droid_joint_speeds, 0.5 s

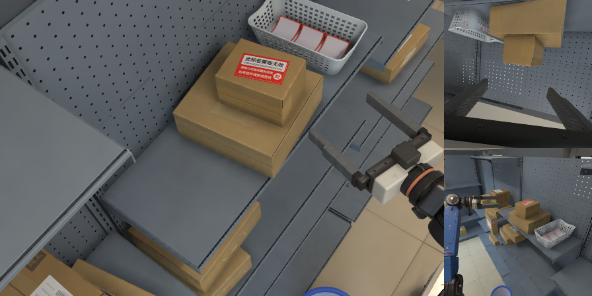R joints -61 3 46 -80 85 50, 727 205 1506, 95 -30 -7, 31 95 4, 128. Camera 505 724 2279, 40 -37 -84, -79 -61 -11

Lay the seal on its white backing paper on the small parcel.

done
